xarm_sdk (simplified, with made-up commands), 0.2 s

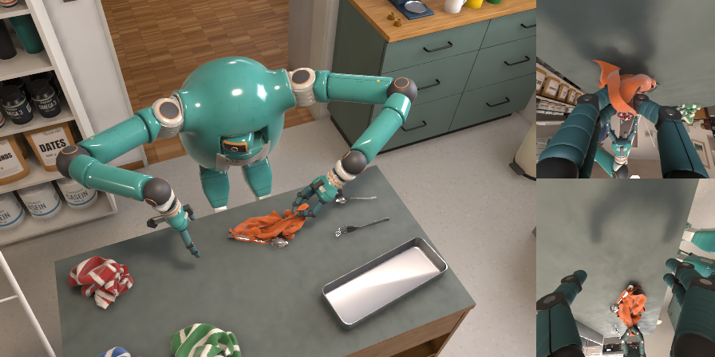R 454 -251 943, -1 26 -96, -100 3 2, 110, tips 0 -64 146, 12 63 147, -12 62 147. L 455 84 914, 1 -71 -70, 100 1 1, 0, tips 0 7 144, 12 -1 146, -12 -3 147. Base. Camera 1274 -280 2101, -62 20 -76, 31 95 -1
right.set_servo_cartesian([454.0, -251.1, 942.9, 178.9, 15.2, -92.1])
right.set_gripper_position(741)
right.move_thumb(0.0, -64.4, 145.7)
right.move_index(11.5, 62.8, 147.0)
right.move_middle(-11.5, 62.4, 146.6)
left.set_servo_cartesian([454.7, 84.3, 914.2, 179.3, 45.3, 89.9])
left.set_gripper_position(0)
left.move_thumb(0.0, 6.6, 144.4)
left.move_index(11.5, -0.9, 146.3)
left.move_middle(-11.5, -2.7, 147.4)
base.move(0.0, 0.0, 0.0)

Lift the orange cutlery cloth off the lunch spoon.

right.set_servo_cartesian([453.6, -250.1, 943.1, 178.9, 15.1, -92.1])
right.set_gripper_position(745)
right.move_thumb(0.0, -64.7, 146.0)
right.move_index(11.5, 63.2, 146.9)
right.move_middle(-11.5, 62.5, 146.6)
left.set_servo_cartesian([455.6, 92.0, 917.1, 179.3, 45.2, 90.2])
left.move_thumb(0.0, -23.5, 123.9)
left.move_index(11.5, 24.1, 130.2)
left.move_middle(-11.5, 25.7, 129.2)
